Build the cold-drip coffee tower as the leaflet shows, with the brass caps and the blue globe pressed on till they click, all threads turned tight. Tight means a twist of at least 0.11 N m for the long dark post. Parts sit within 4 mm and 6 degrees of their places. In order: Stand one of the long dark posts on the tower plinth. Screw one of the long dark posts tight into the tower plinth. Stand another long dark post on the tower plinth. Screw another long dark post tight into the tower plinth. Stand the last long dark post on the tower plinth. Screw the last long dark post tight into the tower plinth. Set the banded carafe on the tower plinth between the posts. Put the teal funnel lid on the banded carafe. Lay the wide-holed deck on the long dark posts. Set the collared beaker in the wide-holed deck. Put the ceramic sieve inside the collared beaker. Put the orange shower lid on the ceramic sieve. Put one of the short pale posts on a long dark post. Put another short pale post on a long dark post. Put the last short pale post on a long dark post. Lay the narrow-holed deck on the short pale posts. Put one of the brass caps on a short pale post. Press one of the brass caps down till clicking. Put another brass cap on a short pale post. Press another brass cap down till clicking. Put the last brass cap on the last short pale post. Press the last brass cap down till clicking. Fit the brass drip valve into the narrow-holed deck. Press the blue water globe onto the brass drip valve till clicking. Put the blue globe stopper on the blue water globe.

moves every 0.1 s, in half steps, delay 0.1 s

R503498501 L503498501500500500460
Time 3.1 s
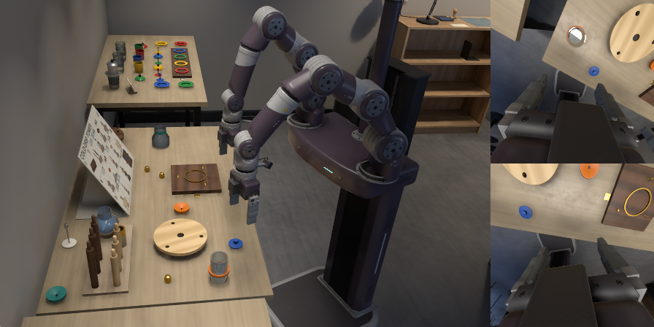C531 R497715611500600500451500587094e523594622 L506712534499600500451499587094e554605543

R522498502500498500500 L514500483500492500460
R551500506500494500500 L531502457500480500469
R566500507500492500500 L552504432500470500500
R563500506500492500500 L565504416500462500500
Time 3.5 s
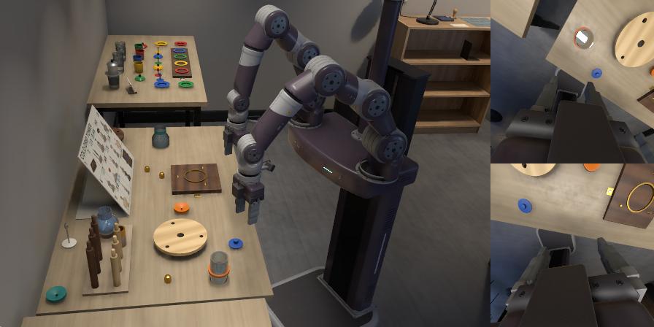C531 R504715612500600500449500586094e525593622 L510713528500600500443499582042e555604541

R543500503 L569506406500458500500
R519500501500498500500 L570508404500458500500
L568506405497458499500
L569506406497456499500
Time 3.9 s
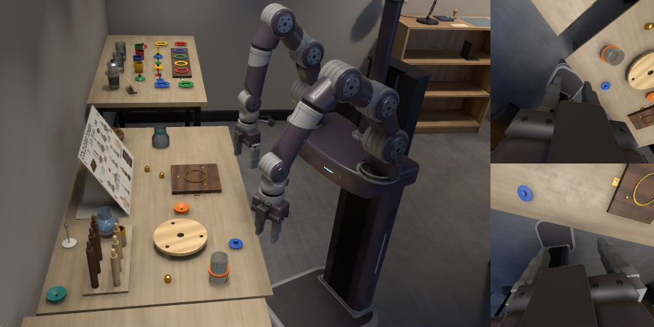C531 R511715613500600500446500584094e529591622 L525715507499600501420498561042e562603529

L571506405499456498500
R503498501 L571506405499456498500
L569506406497458499500
L569506406497456499500
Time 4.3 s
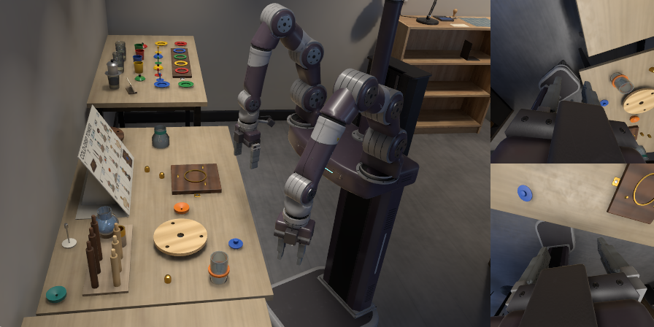C531 R511715613500600500446500584094e529591622 L540716487499600501405499531042e570604517

L568506405499456498500
L570506404499456498500
L571508405498458497500
L568506405496458497500
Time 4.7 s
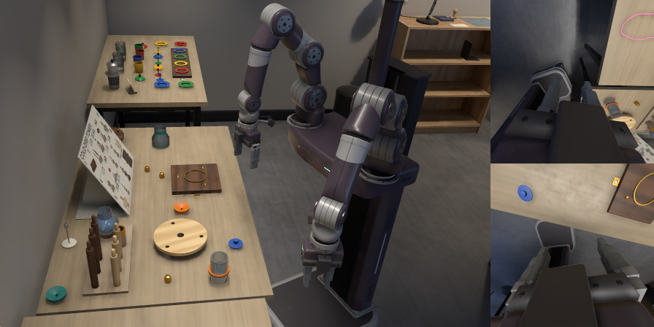C531 R511715613500600500446500584094e529591622 L553718468499600501400499503042e578607506

L566506406497458499500
L566506408499458498500
L557504422499464498500
L543502442497472499500
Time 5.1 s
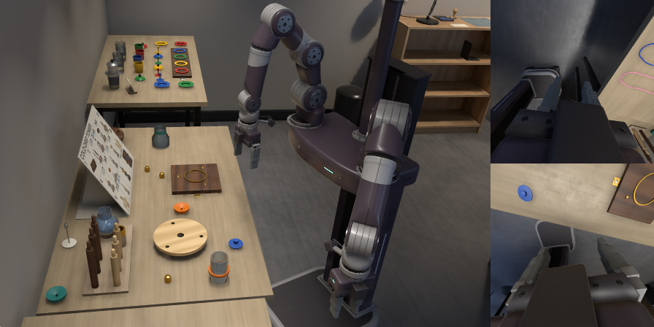C531 R511715613500600500446500584094e529591622 L569720446500600501405500468042e586615494

L527500467497484499500
L511498487
hold
L499498503
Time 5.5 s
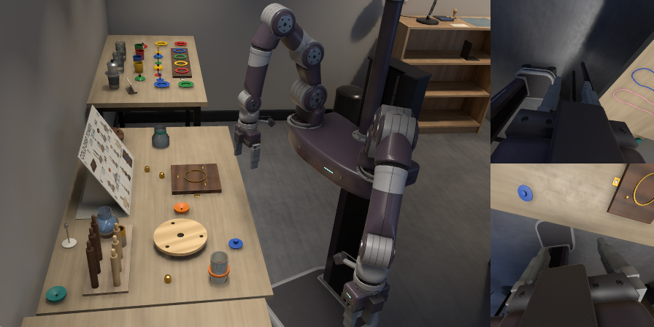C531 R511715612500600500446500584094e529591622 L574720439500600501409500459042e590618490

hold
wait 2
R502498503 L500496504
hold
hold
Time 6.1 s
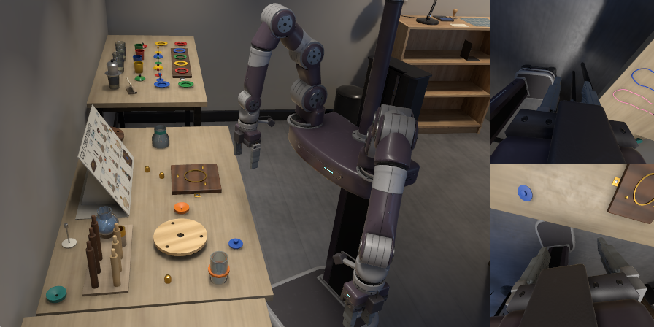C531 R511715613500600500446500584094e529591622 L574720439500600500409500459042e590618490

hold
B500500499
B502500495
B505501486
B508501477
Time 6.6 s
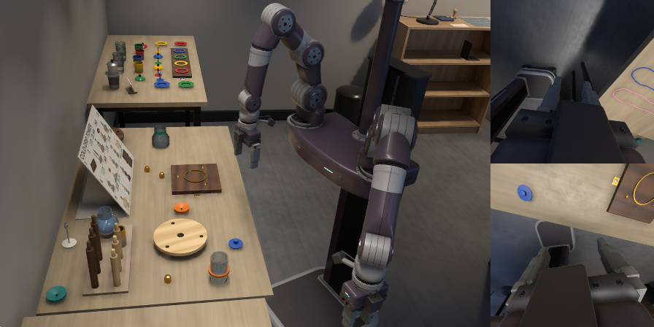C531 R511715613500600500447500584094e529591622 L572720440500600500408500460042e589618490

B512501468
B515501459
B518501451
B520501444
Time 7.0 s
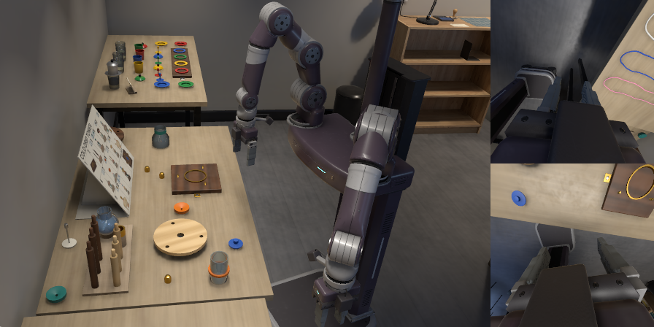C531 R508715619500600500455500589094e527591626 L553720440500600500405500469042e574618489

B522502437
B524502432
B526501428
B528501425
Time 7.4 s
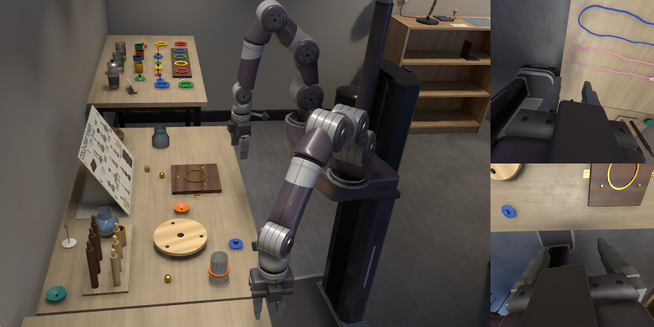C531 R505715630500600500472500596094e524591634 L515720447500600500401500487042e545618491

B529501421
B529501419
B528501420
B529502419
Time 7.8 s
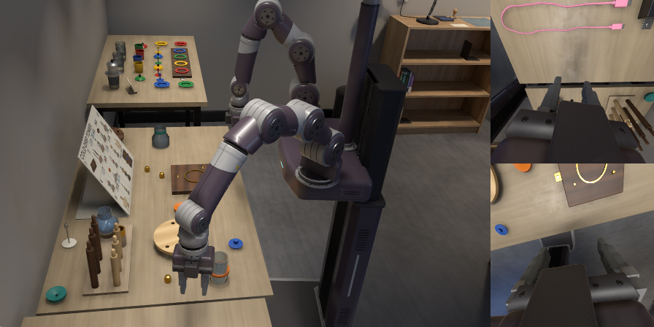C531 R502715644500600500493500600094e523591645 L475720462500600500400500508042e509618501

B528502423
B527501425
B525501430
B523502434
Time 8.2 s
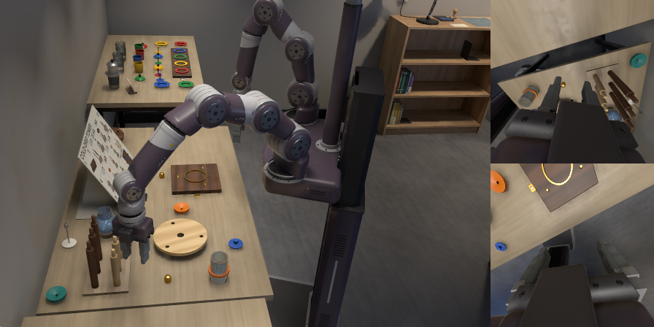C531 R505715662500600500519500598094e524591656 L430720494500600500406500534042e477618519

B521502441
B519501446
B516501454
B514501462
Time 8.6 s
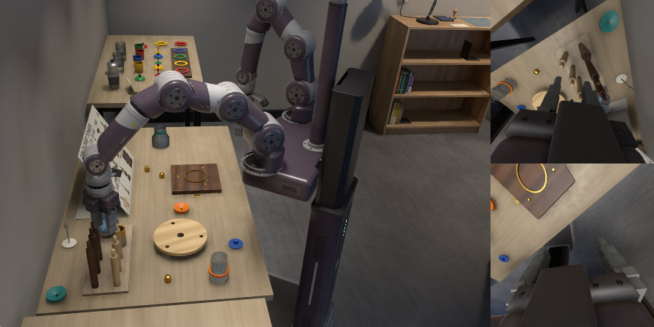C531 R509715674500600500537500593094e527591664 L404720522500600500414500551042e455618538

B511501471
B507501481
B503500490
hold
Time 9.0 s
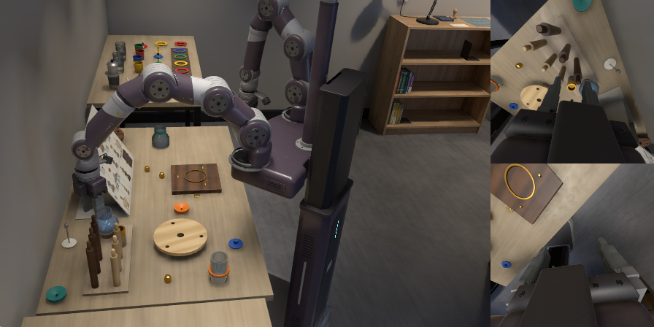C531 R512715679500600500546500589094e529591668 L394720538500600500419500559042e446618549

L504496500
hold
hold
hold
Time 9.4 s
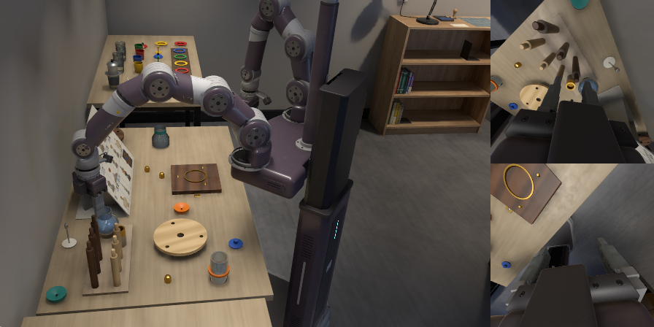C531 R513715679500600500546500589094e530591668 L394720539500600500419500559042e446618550

hold
hold
L497520506
L492546514501502502500
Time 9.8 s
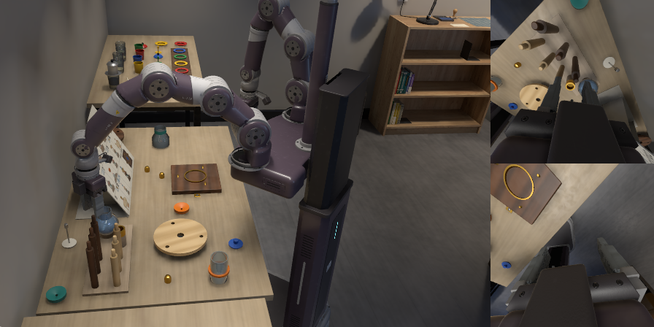C531 R513715679500600500546500589094e529591668 L393720539500600500419500559042e446618550

L494562510
L499562503
L503558501
L503554501
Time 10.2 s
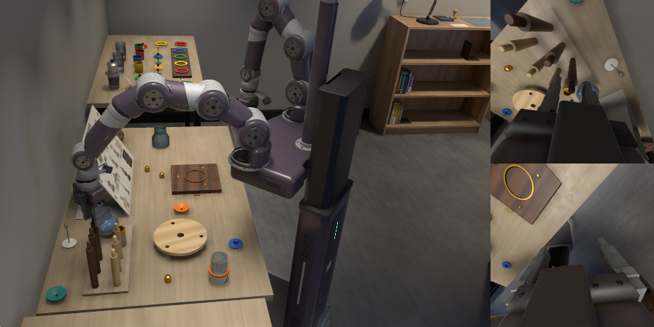C531 R512715680500600500546500589094e529591668 L392732541500600501420500560042e441627550

L503540501
L503526501501500502469
L500510500
hold
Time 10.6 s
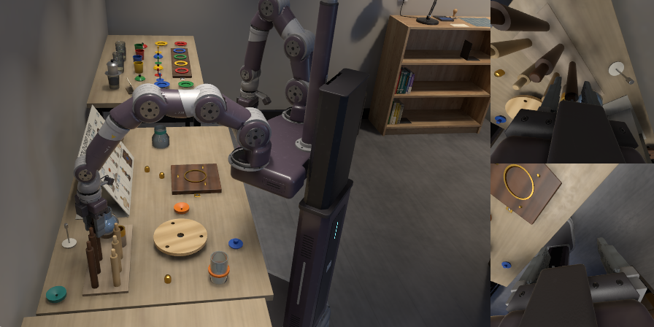C531 R513715679500600500546500589094e529591668 L392742541500600501420499560027e439634550

L503500501498500501500
hold
hold
hold
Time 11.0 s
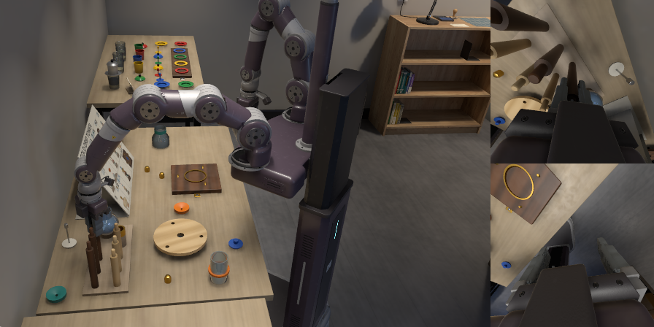C531 R513715680500600500546500589094e529591668 L392742541499600500420499560021e439634550

R503470501 L503474501500498500500
R503444501500502500500 L504448503500496500500
R507442501e552470462 L512420516500494500500
R510452501e544478468 L523408533500490500500
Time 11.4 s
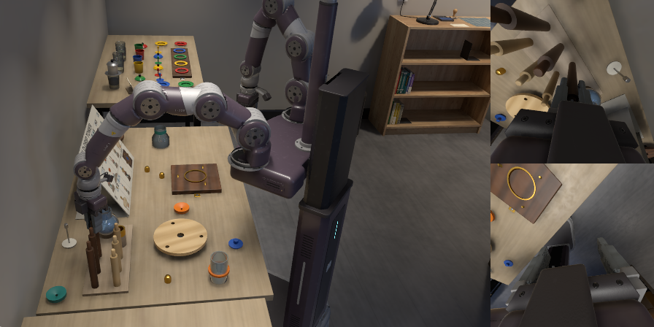C531 R512711680500600500546500589094e535587664 L392739541499600500419499559021e440630550

R506472503e525488484 L537422562500486500500
L548450586500486500500
R501500502 L555480598501486497500
L556498600501486497500
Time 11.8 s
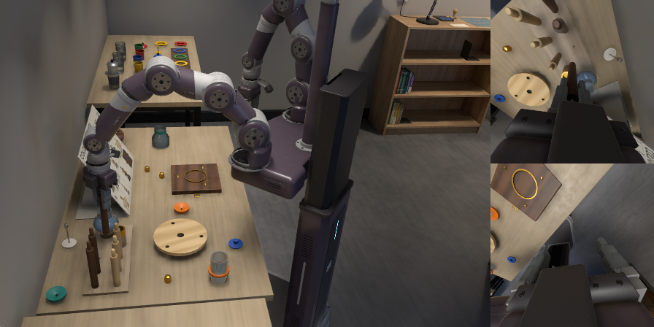C531 R513703680500600500547500588094e541584660 L399722553498600500414499551021e448614558

L558506600502488499500
L559506602502488499500
L559506602502486499500
L559508602502486499500
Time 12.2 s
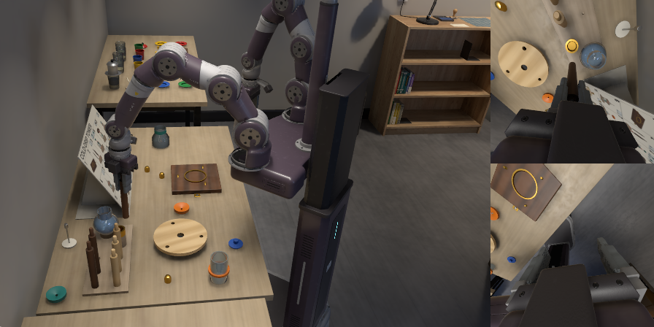C531 R513703680500600500547500588094e541584660 L410723575499600500409499542021e453610571

L557508601502486499500
L558508600500486500500
L558506600500486500500
L559508602502486499500
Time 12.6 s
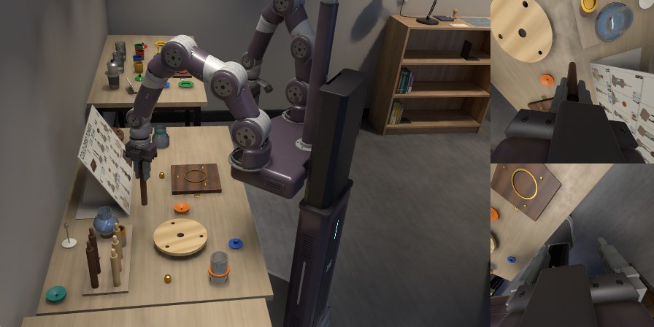C531 R513703680500600500547500588094e541584660 L423725597499600499405500532021e458608585

L558508600502488499500
L557508601503488501500
L557508601503486501500
L557508601502486499500
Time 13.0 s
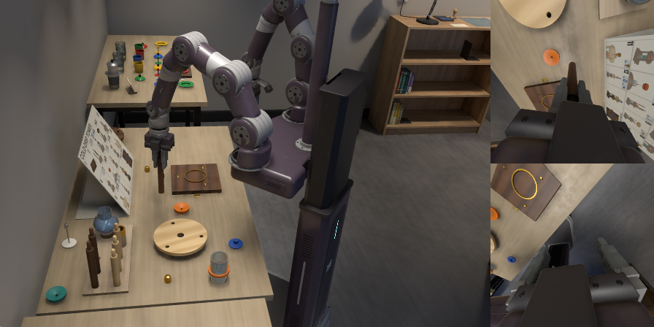C531 R513703680500600500547500588094e541584660 L435727620499600499403499522021e464610599

L557508601502486499500
L557508601502486499500
L558508600502486499500
L559508602502486499500
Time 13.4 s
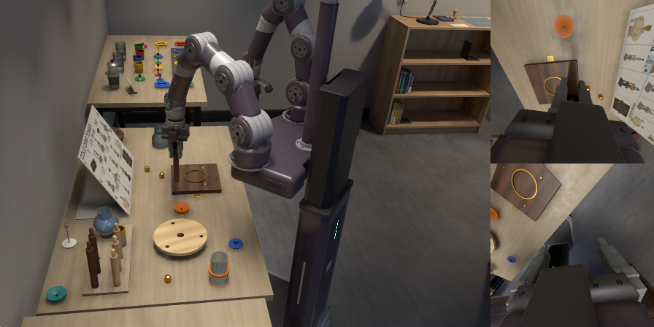C531 R513703680500600500547500588094e541584660 L447729641499600499401499512021e472613612

L557508601503488501500
L557508601503488501500
L555508598502486499500
L552506593502486499500
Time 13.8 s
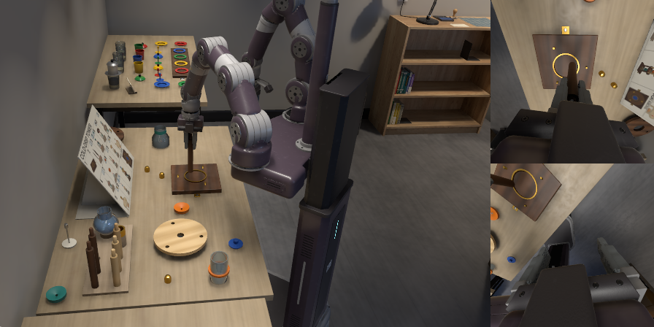C531 R513703680500600500547500588094e541584660 L459731664499600499400499502021e480620624

L542506575503490501500
L530504550503494501500
L516502525
hold
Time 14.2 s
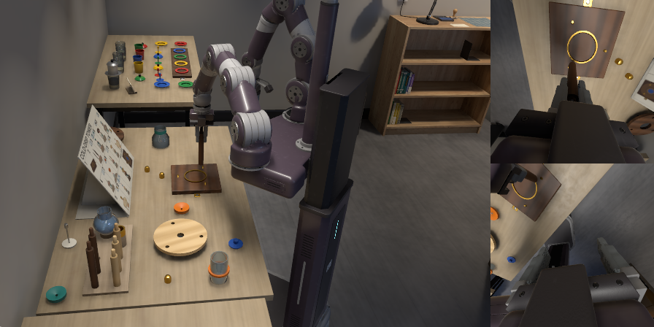C531 R514703680500600500547500588094e541584660 L468732680499600499400499494021e486628632

hold
hold
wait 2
R500498496 L500498496
L499498494
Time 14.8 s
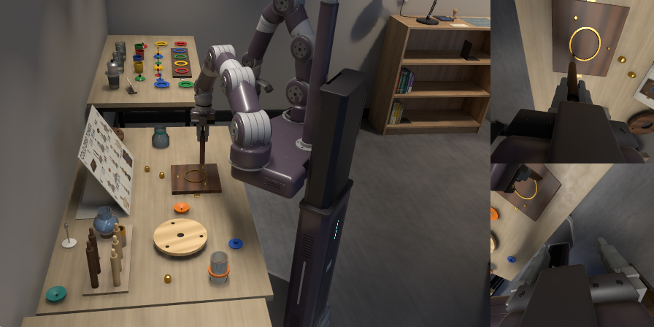C531 R514703680500600500547500588094e541584660 L469732681500600500400500494021e486628632

hold
hold
hold
L504500507
L507502512502500499500
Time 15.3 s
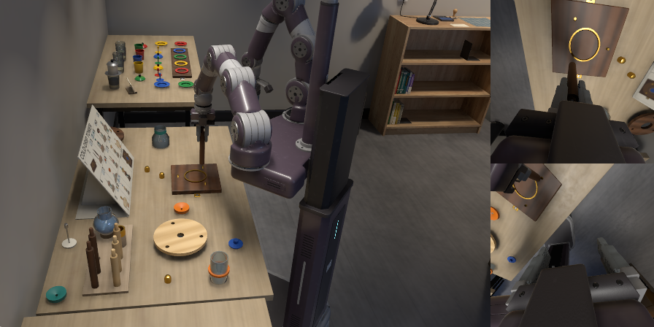C531 R513703680500600500547500588094e541584660 L468732681500600500400500494021e486628632

L504508507
L503512501
L501512497
L501512497
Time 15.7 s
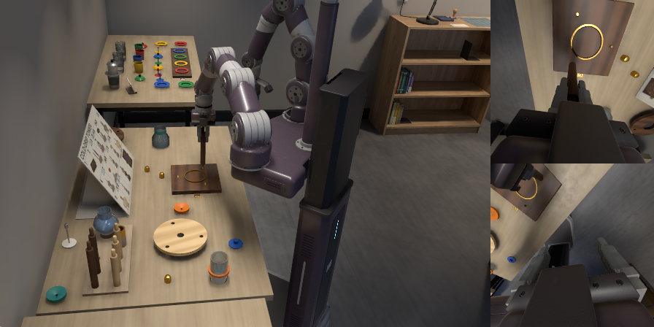C531 R513703680500600500547500588094e541584660 L469734683500600500400500494021e486631633

L501514497
L501514497
L501512497
L501510497
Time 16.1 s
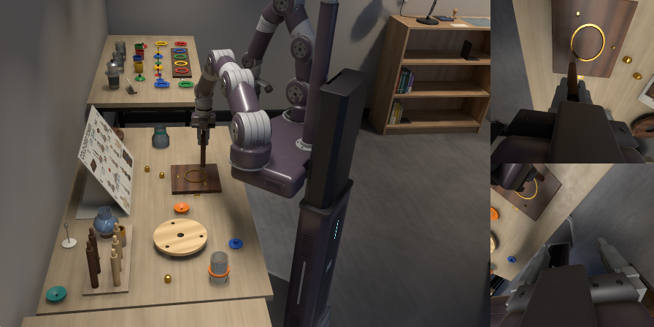C531 R513703680500600500547500588094e541584660 L469737683500600500400500494021e486633634

L501506497
hold
hold
L500502500501544502500
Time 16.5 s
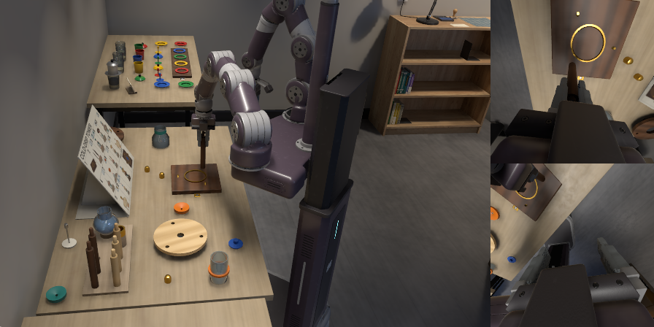C531 R513703680500600500547500588094e541584660 L469739682500600500400500494021e486634634

L500502500501590502500
L500502500500608500500
L500502500500610500500
L500502500500610500500
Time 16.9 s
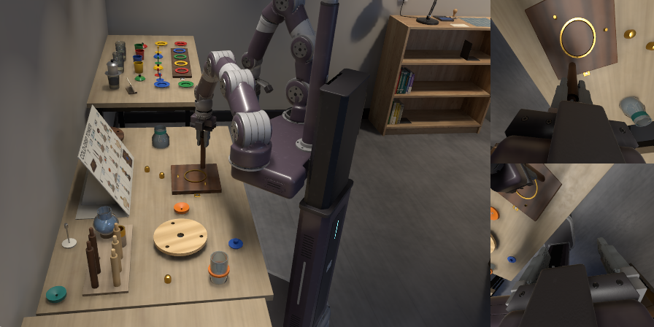C531 R513703680500600500547500588094e541584660 L469739682500600500411500546021e486634634

L500502500500610500500
L500502500500612500500
L500502500500612500500
L500502500500610500500
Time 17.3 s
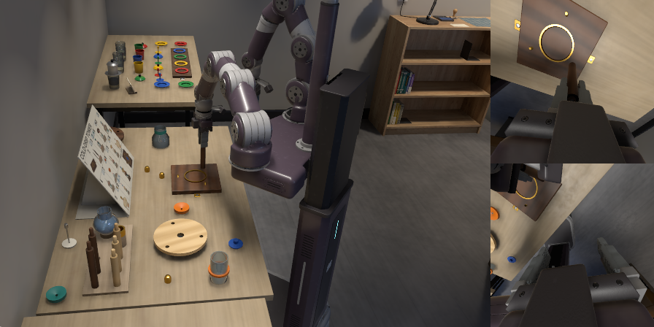C531 R513703680500600500547500588094e541584660 L469739682500600501474499596021e486634634

L502502499500610500500
L502502499500610500500
L500502500498610501500
L500502500498610501500
